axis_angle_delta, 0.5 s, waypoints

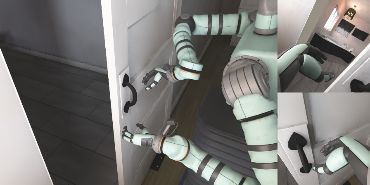R 397 141 985, 54 49 -69, 67 -74 0, 35, tips 13 15 104, 18 63 105, 4 63 105. L 360 314 907, 79 -58 -21, -59 -81 0, 36, tips 13 -15 104, 18 -63 105, 3 -63 105. Camera 28 827 1515, 41 -69 -59, -86 -51 0

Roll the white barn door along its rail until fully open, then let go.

right position: 0.6 0.9 -1.0; rotation: -0.52 0.76 0.39 1.9; gripper: 3.5; thumb: 0.0 0.0 0.0; index: 0.0 0.0 0.0; middle: 0.0 0.0 0.0
left position: -0.2 1.6 -0.5; rotation: 0.52 -0.09 0.85 0.3; gripper: 3.6; thumb: 0.0 0.0 0.0; index: 0.0 0.0 0.0; middle: 0.0 0.0 -0.1
